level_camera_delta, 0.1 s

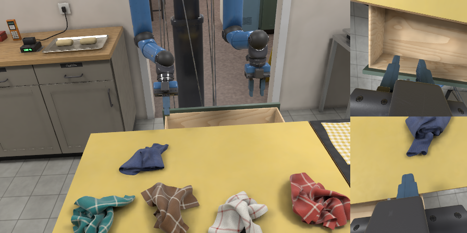R -80 656 1054, -1 72 -69, -100 0 1, 0. L 296 656 1169, 0 99 -14, -100 0 1, 34. Base. Camera 1547, -4 54 84, 100 7 0

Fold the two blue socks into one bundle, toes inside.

R498502494504502500515 L500500500 B500500500
